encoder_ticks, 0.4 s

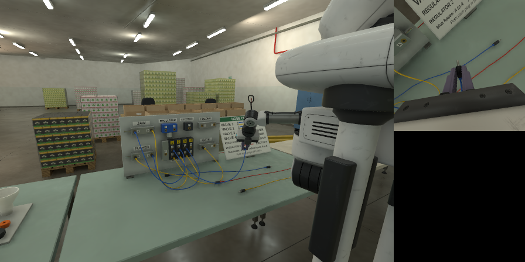R joints 79 105 -86 118 72 -77 77, 749 -198 164, 48 -30 -82, -53 -85 0, 13. Torso joints 606. Base. Camera -26 490 475, 87 -44 -21, -44 -90 1
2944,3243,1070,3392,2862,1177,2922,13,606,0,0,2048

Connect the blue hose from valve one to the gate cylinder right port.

2865,3210,1064,3268,2894,1278,2686,0,606,0,0,2048
